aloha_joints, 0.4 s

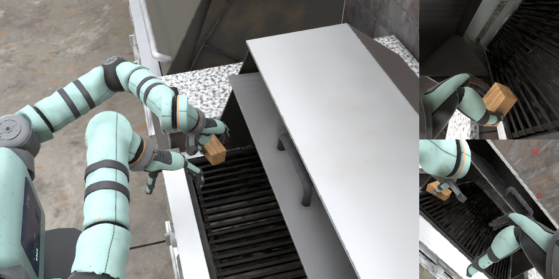R joints 124 58 -73 112 -122 111 -134, 400 -64 255, 0 0 -100, 100 0 0, 81, tips 13 -10 103, 18 89 104, 3 90 105. L joints 91 50 -63 100 111 -133 126, 522 154 121, -6 16 -98, -95 -31 1, 40, tips 12 -11 104, 17 -64 105, 3 -65 105. Torso joints 331. Camera 382 -731 1025, 11 71 -70, 98 -21 -6
[1.594, 0.870, -1.098, 1.749, 1.931, -2.322, 2.195, 0.50, 0.012, -0.011, 0.104, 0.017, -0.064, 0.105, 0.003, -0.065, 0.105, 2.167, 1.007, -1.282, 1.951, -2.125, 1.931, -2.335, 1.00, 0.013, -0.010, 0.103, 0.018, 0.089, 0.104, 0.003, 0.090, 0.105, 0.331]

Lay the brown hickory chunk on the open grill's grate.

[1.504, 0.691, -1.147, 1.590, 1.704, -2.219, 2.182, 0.32, 0.013, -0.032, 0.100, 0.017, -0.049, 0.102, 0.004, -0.056, 0.103, 2.169, 1.008, -1.280, 1.952, -2.125, 1.933, -2.334, 1.00, 0.013, -0.010, 0.103, 0.018, 0.089, 0.104, 0.003, 0.090, 0.105, 0.331]
